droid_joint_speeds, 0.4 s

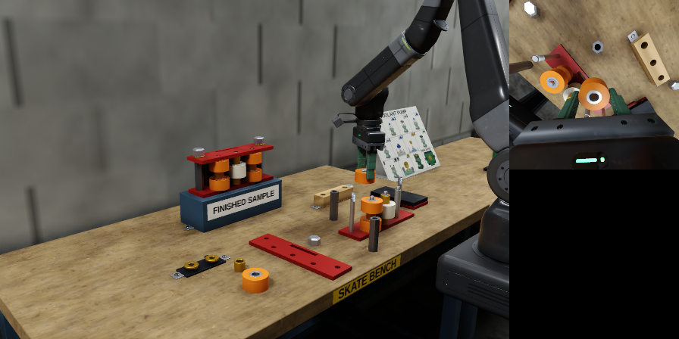R joints -1 31 99 0 50 -57, 486 -55 142, 0 1 -100, 84 -54 0, 55. Torso joints 510. Base. Camera -263 1031 504, 72 -64 -26, -67 -74 -1

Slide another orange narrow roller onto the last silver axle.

[0.30, -0.25, 0.31, -0.02, -0.07, -0.99, 0.59, 0.000, 0.000, 0.000, 0.000]
